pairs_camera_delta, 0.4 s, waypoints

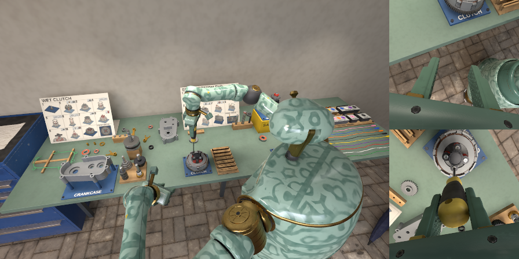R -7 12 899, 0 74 67, -30 64 -71, 32. L -116 251 758, 30 15 94, 90 28 -33, 42. Base. Camera 865, -1 -75 -67

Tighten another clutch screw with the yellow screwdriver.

R: position x=+2 y=+1 z=+2 rotation rx=+0.3 ry=+42.4 rz=+38.5 grip=-10 | L: position x=+0 y=+0 z=+0 rotation rx=+0.1 ry=-0.8 rz=+0.2 | base forward=+0 left=+0 turn_left=+0.0
